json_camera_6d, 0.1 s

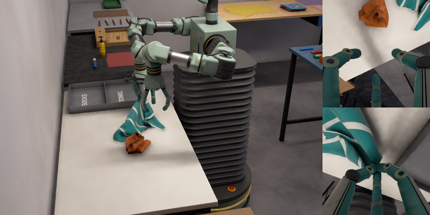R -101 -62 1975, 2 89 46, -16 -45 88, 2, tips 0 -6 148, 9 6 148, -8 7 148. L -26 -7 1607, 2 88 47, -17 -46 87, 68, tips 0 42 146, 36 -21 147, -36 -21 147. Base. Camera 977, -2 -88 -47
{"right": {"position": [-0.101, -0.062, 1.975], "rotation": [-0.986, 0.094, -0.137, -0.165, -0.453, 0.876], "gripper": 0.002, "thumb": [0.000, -0.006, 0.148], "index": [0.009, 0.006, 0.148], "middle": [-0.008, 0.007, 0.148]}, "left": {"position": [-0.026, -0.007, 1.607], "rotation": [-0.986, 0.094, -0.138, -0.165, -0.456, 0.874], "gripper": 0.068, "thumb": [0.000, 0.042, 0.146], "index": [0.036, -0.021, 0.147], "middle": [-0.036, -0.021, 0.147]}, "base": [0.000, 0.000, 0.000]}

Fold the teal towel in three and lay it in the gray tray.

{"right": {"position": [-0.107, -0.046, 2.011], "rotation": [-0.986, 0.095, -0.138, -0.166, -0.467, 0.869], "gripper": 0.031, "thumb": [0.000, 0.021, 0.131], "index": [-0.022, -0.013, 0.122], "middle": [0.022, -0.013, 0.122]}, "left": {"position": [-0.030, 0.003, 1.627], "rotation": [-0.986, 0.092, -0.138, -0.165, -0.459, 0.873], "gripper": 0.068, "thumb": [0.000, 0.042, 0.146], "index": [0.036, -0.021, 0.146], "middle": [-0.036, -0.021, 0.146]}, "base": [0.000, 0.000, 0.000]}
